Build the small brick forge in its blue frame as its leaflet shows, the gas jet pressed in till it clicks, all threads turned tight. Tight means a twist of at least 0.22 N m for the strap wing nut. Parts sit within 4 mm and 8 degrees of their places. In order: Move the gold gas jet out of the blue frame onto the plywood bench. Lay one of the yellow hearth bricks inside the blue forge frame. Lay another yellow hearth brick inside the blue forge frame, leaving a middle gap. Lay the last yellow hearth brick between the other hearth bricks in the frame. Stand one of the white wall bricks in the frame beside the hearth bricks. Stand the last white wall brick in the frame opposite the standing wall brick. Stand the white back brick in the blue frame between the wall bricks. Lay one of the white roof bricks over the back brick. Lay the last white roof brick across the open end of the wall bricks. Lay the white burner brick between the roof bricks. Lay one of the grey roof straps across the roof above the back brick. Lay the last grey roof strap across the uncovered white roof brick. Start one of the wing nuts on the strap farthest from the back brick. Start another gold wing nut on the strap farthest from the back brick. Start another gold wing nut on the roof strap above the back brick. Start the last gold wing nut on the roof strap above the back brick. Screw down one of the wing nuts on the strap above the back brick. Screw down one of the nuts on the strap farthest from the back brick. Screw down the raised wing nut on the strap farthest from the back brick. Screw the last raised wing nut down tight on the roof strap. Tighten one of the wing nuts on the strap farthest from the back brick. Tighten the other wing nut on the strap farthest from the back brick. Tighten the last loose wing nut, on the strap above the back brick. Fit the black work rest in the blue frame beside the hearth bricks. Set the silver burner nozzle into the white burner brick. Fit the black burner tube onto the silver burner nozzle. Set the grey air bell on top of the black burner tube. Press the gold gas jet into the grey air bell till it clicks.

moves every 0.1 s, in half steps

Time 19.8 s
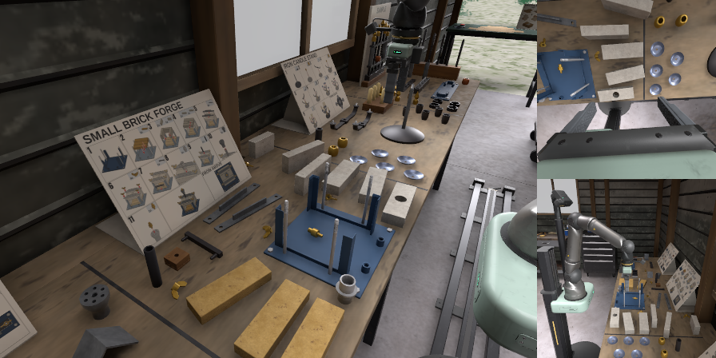C531 R579568463500600500553500585110e623480390

R500500500500500500460
R495506494500500500460
R486516483500500500460
R470532468500500500466
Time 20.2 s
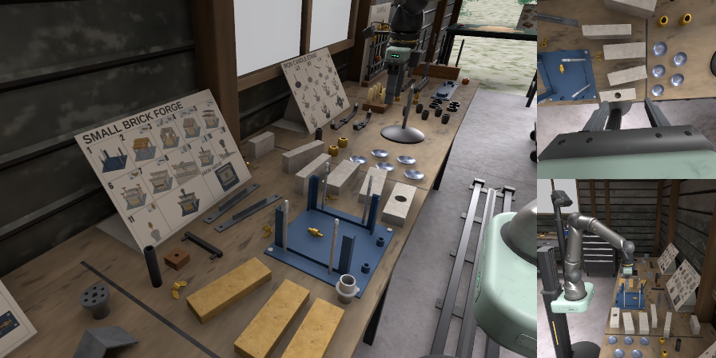C531 R576570460500600500553500585049e623480389

R455550454
R446560444500502500500
R443564438
R442564436
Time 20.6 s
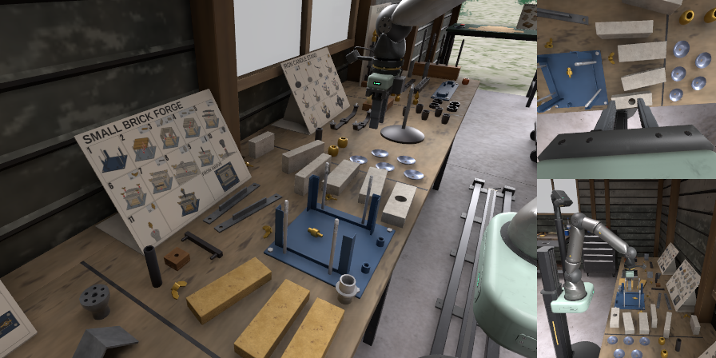C531 R564584448500600500554500584038e619481390

R441564438
R441564438
R441564438500502500500
R441564438
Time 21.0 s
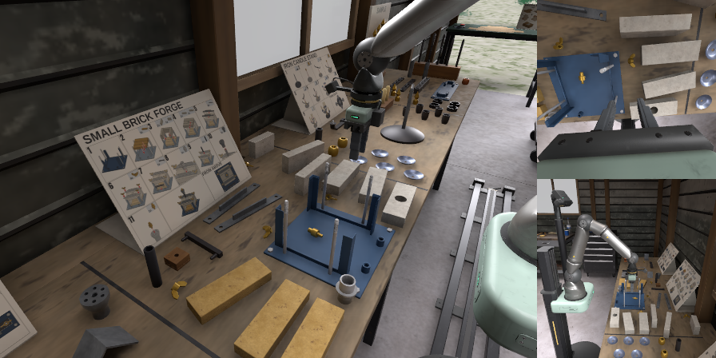C531 R551598434501600500555500584038e610483392

R442564436
R442564439
R442564439498502501500
R442564439
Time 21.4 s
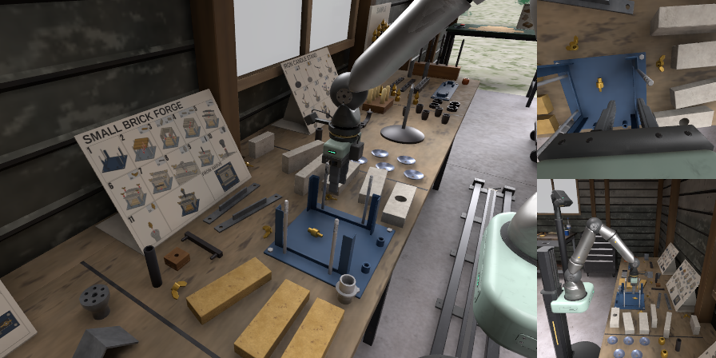C531 R538613420501600500555500583038e597488394

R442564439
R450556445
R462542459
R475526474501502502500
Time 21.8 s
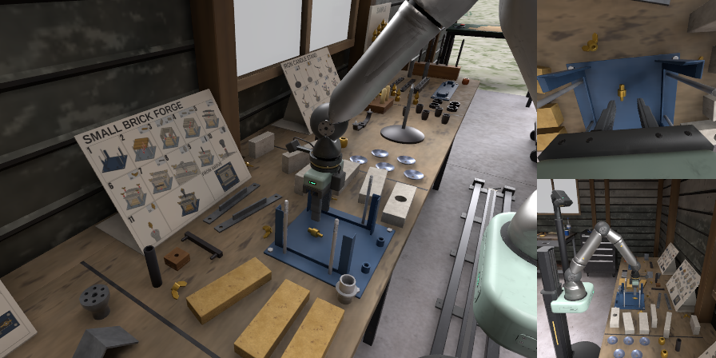C531 R528624409500600500556500583038e584495393

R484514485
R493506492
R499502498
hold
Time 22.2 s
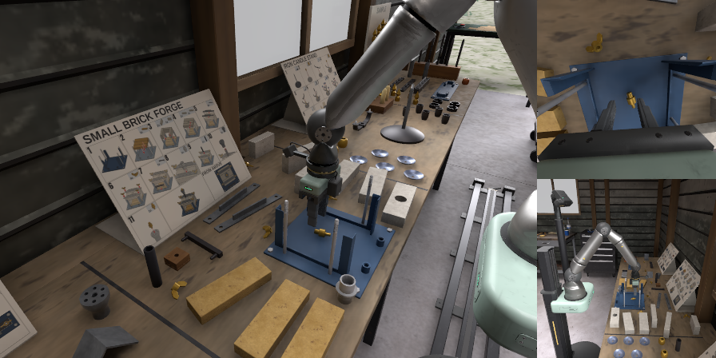C531 R527625408500600500556500583038e582496392

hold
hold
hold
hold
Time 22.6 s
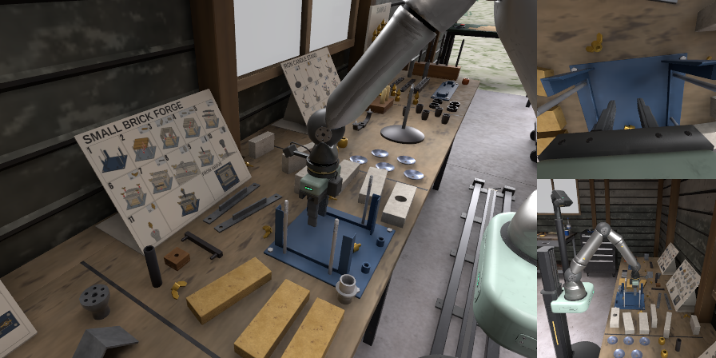C531 R527625408500600500556500583038e582496392

hold
R510500496497506497520
R524500495495516494500
R542498490492532491500
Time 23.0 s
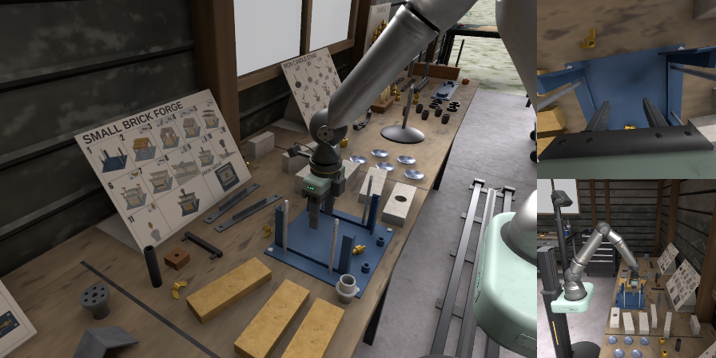C531 R530625407503600497563500577058e582496392

R555498484489542488500
R551500485489536488500
R539500490491528489500
R524498495495518494500
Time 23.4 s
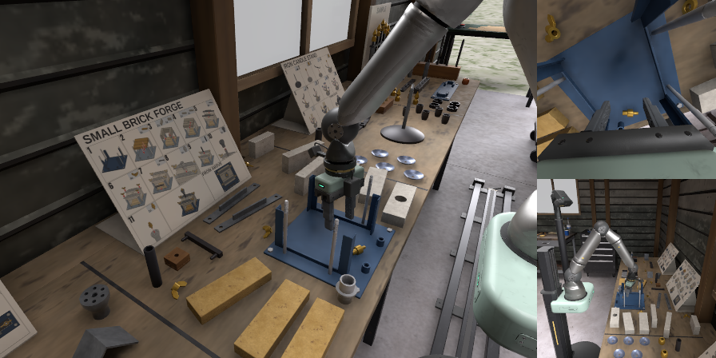C531 R540625404509599489581499559058e585494392

R514500495497510497500
R506500498
hold
hold
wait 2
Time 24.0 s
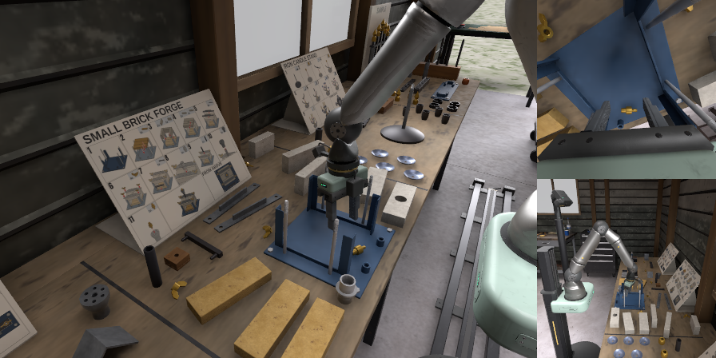C531 R542625404509599488583499556058e586494393

R511500488497504497500
R522500473495508497500
R528500465493510495500
R529500464493510495500
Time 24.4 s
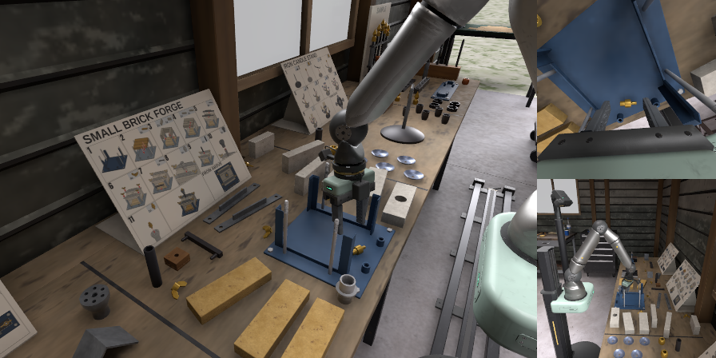C531 R546625399511598484585499552058e587493392

R522500470495508497500
R514500483497504497500
R505500493
hold
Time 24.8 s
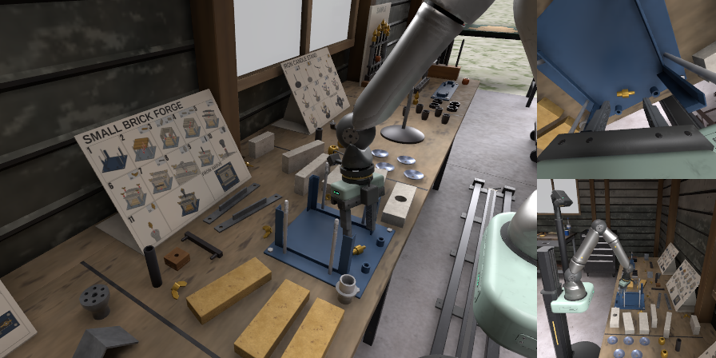C531 R549625395513597481587498549058e588492391

hold
R500500500
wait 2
R502518496
R505536493498500501500
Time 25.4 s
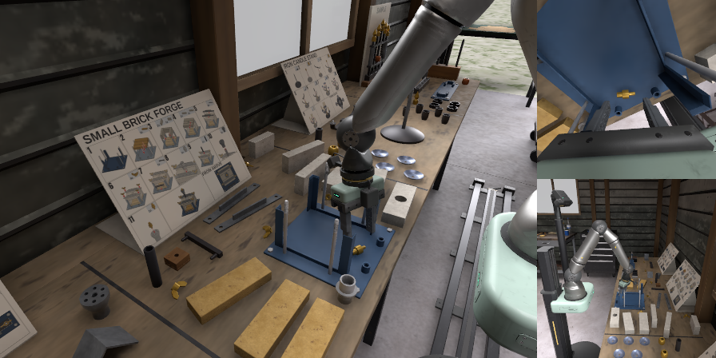C531 R549628394513597481587498549058e587492391

R506546492
R508548491
R503536492
R502522496
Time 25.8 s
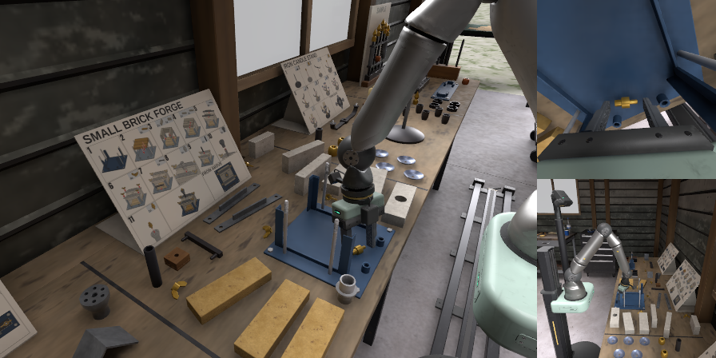C531 R550636392512597481587499549058e581497394

hold
hold
hold
R500500500500500500486
hold
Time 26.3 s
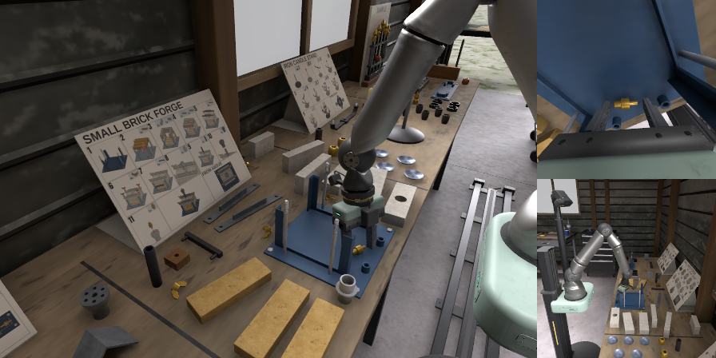C531 R550637392512597481587499549047e580498394

hold
hold
R500500500500500500460
R500500500500500500460
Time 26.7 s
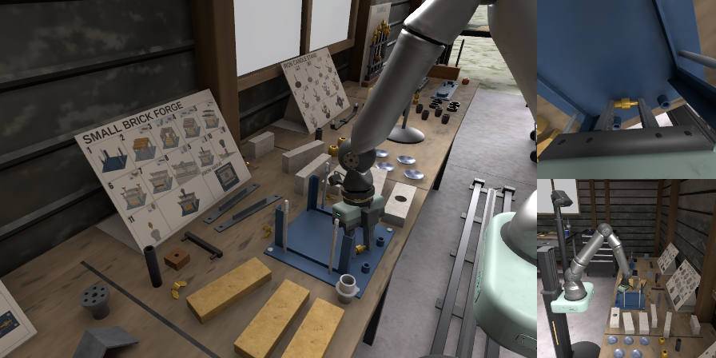C531 R550637392512597481587499549039e580498394

R500500500500500500490
R500500500500500500490
R500500500500500500490
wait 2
R498484501
R497466503
R498460504
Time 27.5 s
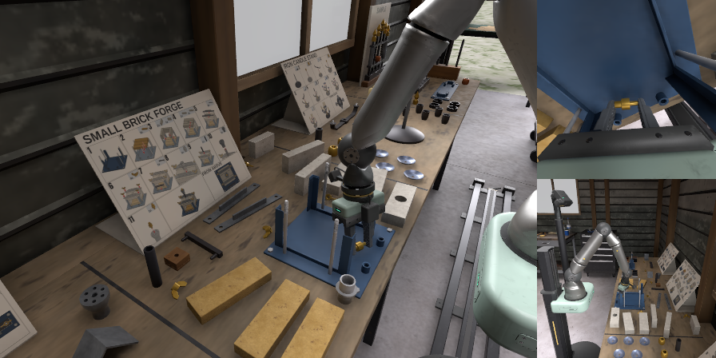C531 R550633393512597481587499549039e583496393

R494462508
R474474522
R453486538
R434496555
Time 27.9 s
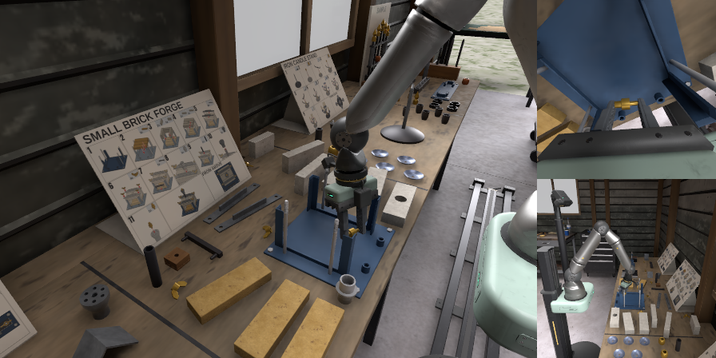C531 R545627398512597481587499549039e584495393

R422502565
R417506569
R417506569501502502500
R419508568
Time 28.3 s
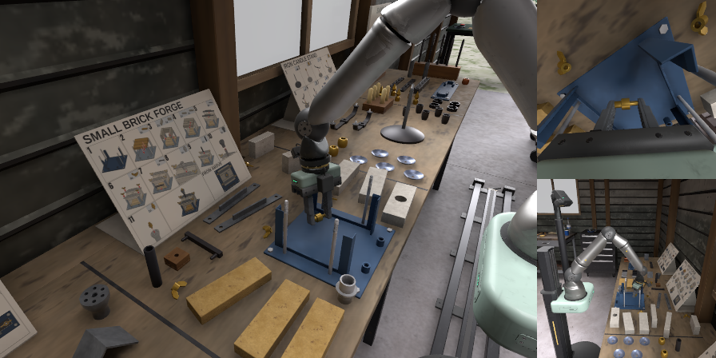C531 R527628413512597481587499549039e575504400

R417510567
R423512561
R434514555
R456520538
